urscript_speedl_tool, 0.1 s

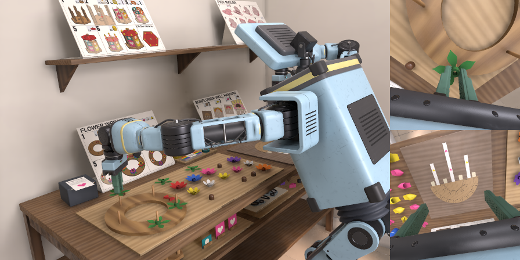R 429 315 1733, 0 100 0, -69 0 -72, 110. L -315 508 1145, 0 100 0, -22 0 -98, 16. Base. Camera 600, -2 26 97, 100 6 0

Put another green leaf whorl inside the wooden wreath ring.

speedl(in_tool([0.000, 0.000, 0.000, 0.00, 0.00, 0.00]), a=5) # right
rq_move(0) # right
speedl(in_tool([-0.005, 0.004, 0.029, 0.00, 0.00, 0.00]), a=5) # left
rq_move(237) # left
set_base([0.000, 0.000, 0.00])
